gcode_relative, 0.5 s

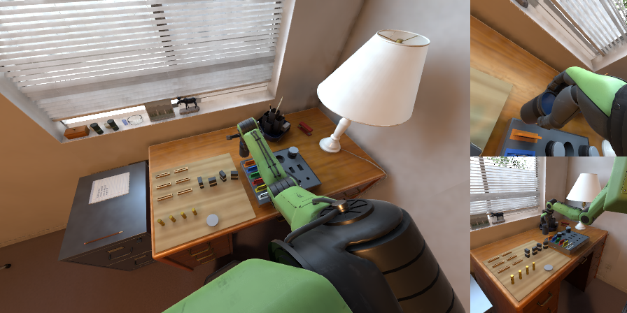R 614 -356 166, -8 -10 -99, 92 -38 -3, 49, tips 15 15 125, 24 79 126, 7 79 126, -10 42 57. Base. Head -28 52. Camera 117 -36 812, 54 -29 -79, -47 -88 0

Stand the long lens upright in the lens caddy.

G91 G1 X-54.9 Y-96.8 Z19.1 A-1.6 B-0.3 C-20.1 S34.5
